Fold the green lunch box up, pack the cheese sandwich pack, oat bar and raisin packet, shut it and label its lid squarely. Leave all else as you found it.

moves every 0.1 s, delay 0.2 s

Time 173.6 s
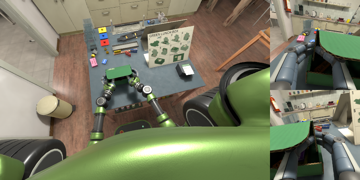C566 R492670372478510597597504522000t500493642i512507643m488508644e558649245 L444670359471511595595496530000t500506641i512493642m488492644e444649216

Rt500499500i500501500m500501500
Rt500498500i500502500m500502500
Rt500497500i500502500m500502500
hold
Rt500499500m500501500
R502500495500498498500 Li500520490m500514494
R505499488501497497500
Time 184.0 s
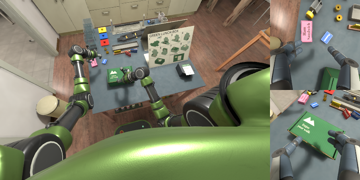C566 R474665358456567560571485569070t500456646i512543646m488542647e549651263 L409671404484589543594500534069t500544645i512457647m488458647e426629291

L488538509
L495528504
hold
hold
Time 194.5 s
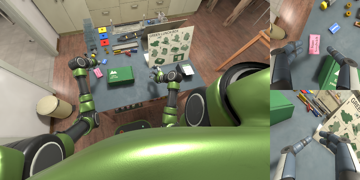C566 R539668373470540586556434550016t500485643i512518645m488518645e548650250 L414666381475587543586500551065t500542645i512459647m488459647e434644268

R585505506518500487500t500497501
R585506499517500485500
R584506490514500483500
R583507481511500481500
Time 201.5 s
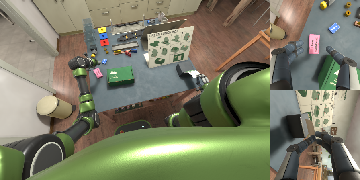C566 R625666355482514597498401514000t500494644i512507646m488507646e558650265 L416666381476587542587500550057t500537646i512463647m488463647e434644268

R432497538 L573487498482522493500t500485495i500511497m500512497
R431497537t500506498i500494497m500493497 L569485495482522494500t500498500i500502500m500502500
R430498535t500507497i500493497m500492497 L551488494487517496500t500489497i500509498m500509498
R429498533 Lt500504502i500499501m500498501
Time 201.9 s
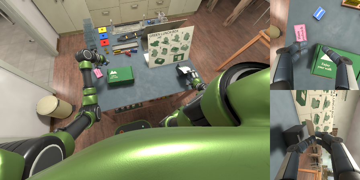C566 R607665366483515597498401515000t500494644i512507646m488507646e550651260 L437664381489595531595501531033t500525644i512474646m488474646e437639278

R427497528m500492496 L511496497i500499501
R424497522
R422497513
R421498506
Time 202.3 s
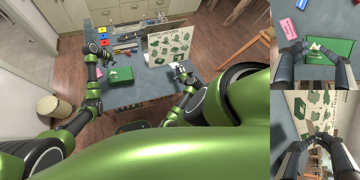C566 R585665377483515597498401515000t500494644i512507646m488507646e546651254 L449661380496598521598500517027t500522644i512478646m488478646e440636284

R421498497
R421498490
R422498485t500506498m500493497
R422498483t500507497m500492497
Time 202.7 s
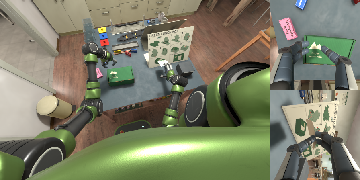C566 R564665381483515597498401515000t500495644i512507646m488507646e546650247 L450661380496598521599500517031t500524645i512477646m488476646e440636284

R423498482
R423499481
R423498481t500506497
R422498481t500507497
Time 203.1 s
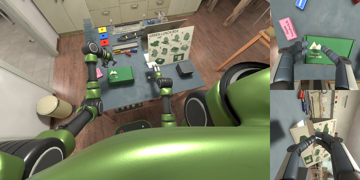C566 R537664377483515597497401515000t500495644i512507646m488507646e552648239 L450661380496598521599500517031t500524645i512477646m488476646e440636284

R422498481t500504499i500495498m500494497
R422498481
R422498481
R423498481t500504498
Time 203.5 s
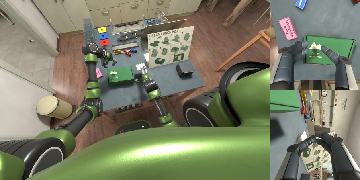C566 R516664372483515598497401514000t500494644i512507646m488507646e559649242 L449661380496598521599500517031t500524645i512477646m488476646e440636284

R429498482500500500500t500505498i500494498m500493497
R437498484
R451498487t500504498m500494497
R464499490i500495497
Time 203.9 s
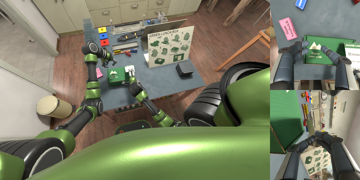C566 R489664366483514598498401514000t500494645i512507646m488507646e558650253 L450661380496598521599500517031t500524645i512477646m488476646e440636284

R479499494
hold
hold
hold
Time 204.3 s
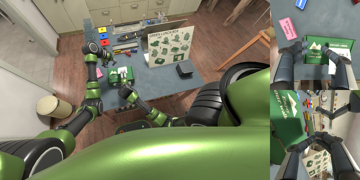C566 R476664363484514598497401514000t500494644i512507646m488507646e553651259 L450661380496598521599500517031t500524645i512477646m488476646e440636284

hold
R500509499500501500500 L509503500498500500500
R500517498500502500500 L518506502497500499500
R500521498496502500500 L525509503495500499500
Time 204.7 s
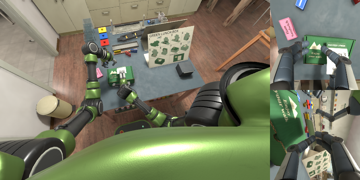C566 R475664363483514598498401514000t500494644i512507646m488507646e552651259 L450661380496598521599500517031t500524645i512477646m488476646e440636284

R500519498491501499500 L528510504495500499500
R501515498485501498500 L529510504495500499500
R501512498481500497500 L529510503495500499500
R500509498478500496500 L528510503495500499500
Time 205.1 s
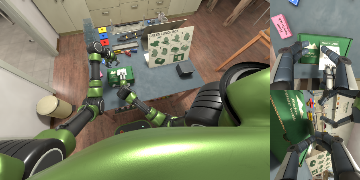C566 R475670362485519597497402519000t500494644i512507646m488507646e552651260 L457664381497599516599500517031t500524645i512477646m488476646e442634286

R500507499477500496500 L528510503495500499500
R499507499476500496500 L528511503495500499500
R500506499477500497500 L527511503496500499500
R500504499482500498500 L520507502
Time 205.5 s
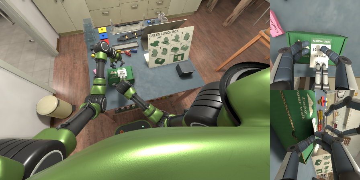C566 R475674362487541590494409541000t500494644i512507646m488507646e547651263 L466667382498599510599500517031t500524645i512477646m488476646e445632289

L512503501
hold
hold
hold
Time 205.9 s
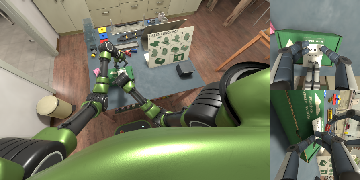C566 R475675361488557581492418557000t500494644i512507646m488507646e542650268 L471670383499600507599500517031t500524645i512477646m488476646e448631291

hold
hold
hold
L499500499
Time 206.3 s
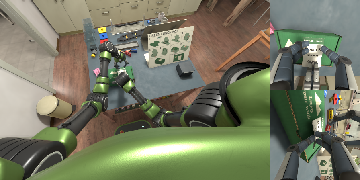C566 R475676362488558581492418557000t500494644i512507646m488507646e542650269 L472670383499600507599500517031t500524645i512477646m488476646e448631291

hold
hold
R500499499500501500500 L500504499
R499499498500502500500 L500508498
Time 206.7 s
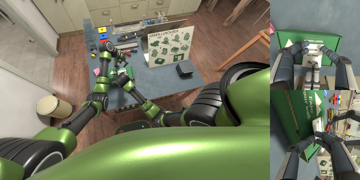C566 R475676362488558581492418557000t500494644i512507646m488507646e542650269 L472670383499600507599500517031t500524645i512477646m488476646e448631291

R499499498500503500500 L500512498
R499499498500503500500 L500512498
L500509499500500500500
hold
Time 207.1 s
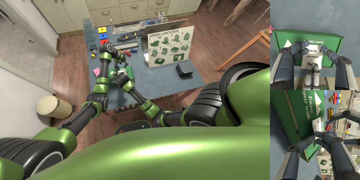C566 R475675361489558581493418557000t500494644i512507646m488507646e541650269 L471672383499600507599500517031t500524645i512477646m488476646e448631290

hold
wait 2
L499503499
L499507498
L499511498
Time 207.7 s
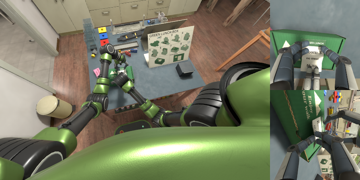C566 R475675361491558581494418557000t500494644i512507646m488507646e541650269 L471674383499600507599500517031t500524645i512477646m488476646e448631290

Rt500504499i500496499m500493497 L499511498
L499508499
hold
Lm500500501
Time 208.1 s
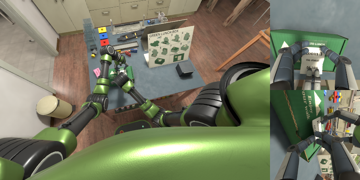C566 R475675361491558581494418557000t500494645i512507646m488507646e541650269 L471677382499600507599500517031t500524645i512477646m488476646e448632290

hold
hold
Rt500502499i500498499m500496498 Lt500501501
Rt500499500i500499500m500499500
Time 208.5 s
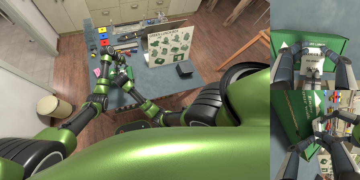C566 R475675362491558581494418557000t500494645i512507646m488508646e541650270 L471677383499600507599500517031t500525645i512477646m488476646e448632290

Rt500498500i500502500m500502500 L500503499
Rt500497500i500503500m500503500
Rt500496500i500505500m500504500 Lm500499501
Rt500492500i500506500m500506500
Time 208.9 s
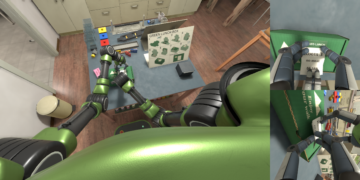C566 R475675362491558581494418557000t500493645i512507647m488508646e541650270 L471677383499600507599500517031t500525645i512477646m488477646e448632290

Rt500492500m500504500
Rt500493500
Rt500495500
hold
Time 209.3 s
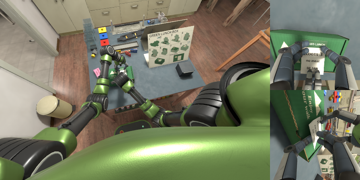C566 R475675362491558581494418557010t500486645i512513646m488513646e541650270 L471677383499600507599500517031t500525646i512477646m488476646e448632290

R500500495t500498501
R501500488
R502499481
R503499475
